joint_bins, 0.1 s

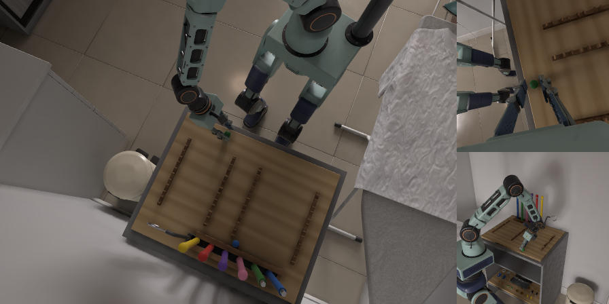R joints 39 40 22 116 11 41 -132, 405 -39 62, -10 41 -90, 97 23 0, 33. Torso joints 394. Base. Camera 647 159 1100, -17 -14 -97, -60 80 -1

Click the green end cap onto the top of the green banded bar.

128 130 128 128 128 126 128 61 128 128 128 128
